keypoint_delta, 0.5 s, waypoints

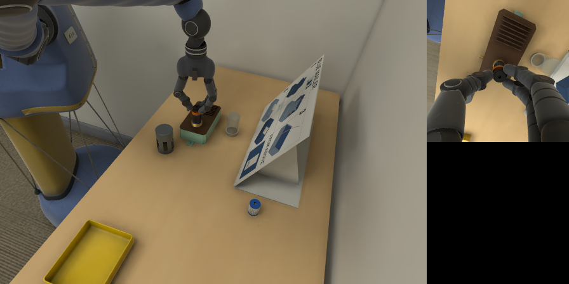R -31 563 756, 0 100 -1, 100 0 -4, 17, tips 0 -20 177, 15 19 179, -15 20 178. Base. Camera 686, 3 69 72, 100 -5 0

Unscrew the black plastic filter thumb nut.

R500500499517501497482501506t500520490i500484493m500484493 B500500500
